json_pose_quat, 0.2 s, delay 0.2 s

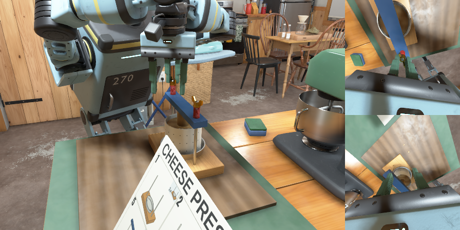R 616 -209 282, -2 -1 -100, -70 -72 2, 52. L 458 -67 239, -1 1 -100, -78 -62 0, 16. Base. Camera 1060 -556 476, -71 57 -42, 63 78 0
{"right": {"position": [0.616, -0.209, 0.282], "rotation": [0.008, 0.927, -0.376, -0.009], "gripper": 0.052}, "left": {"position": [0.458, -0.067, 0.239], "rotation": [0.002, -0.901, 0.433, 0.006], "gripper": 0.016}, "base": [0.000, 0.000, 0.000]}

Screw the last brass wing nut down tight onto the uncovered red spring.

{"left": {"position": [0.457, -0.068, 0.240], "rotation": [-0.001, -0.892, 0.453, 0.003], "gripper": 0.052}}
